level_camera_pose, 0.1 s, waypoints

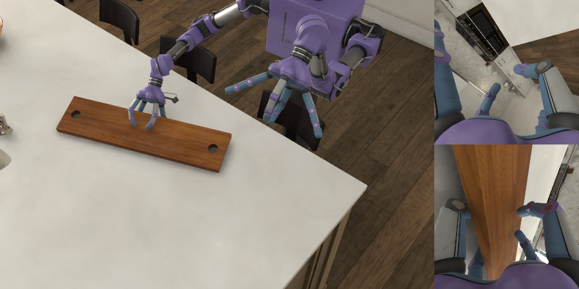R -322 1619 1525, -26 61 -75, -79 -58 -19, 75, tips 0 -53 177, 43 0 175, 0 42 175, -54 -3 176. L 150 1051 1025, -45 62 -64, 25 78 58, 49, tips 0 34 179, 146 0 158, 0 -34 179, -146 0 158. Camera 1664, 0 75 66, 100 0 0
R419905631474561425421442481075t500500500i500500500m500500500r500500500 L538763506455562436525578558049t500500500i500500500m500500500r500500500

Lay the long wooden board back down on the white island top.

R420905634475564428419445479093t500494501i512500503m500512503r488502502 Li499500500
